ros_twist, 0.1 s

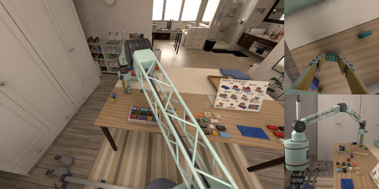R 913 518 54, 0 0 -100, -47 -88 0, 57. Base. Camera 63 221 783, 73 10 -67, 13 -99 0

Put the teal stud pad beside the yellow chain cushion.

twist: {linear: {x: -0.009, y: -0.009, z: 0.090}, angular: {x: 0.00, y: 0.00, z: 0.00}}
gripper: {position: 0.047}
cmd_vel: {linear: {x: 0.000, y: 0.000}, angular: {z: 0.00}}
